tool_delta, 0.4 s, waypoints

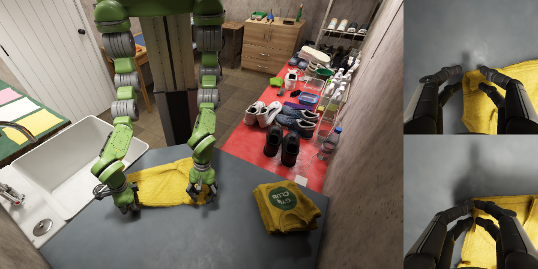R -308 724 355, 0 100 0, -29 0 96, 0, tips 19 -1 146, 18 14 145, -18 15 145, -18 0 146. L -29 699 380, -3 97 -23, -99 0 15, 32, tips 18 24 146, 18 -24 147, -18 -24 147, -18 24 147. Base. Camera 1621, -3 69 72, 100 5 0

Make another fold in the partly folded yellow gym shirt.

R500500500t500525483i500463478m500464480r500535473 L498495509505501476502t500501500i500500500m500499500r500501500 B500500500
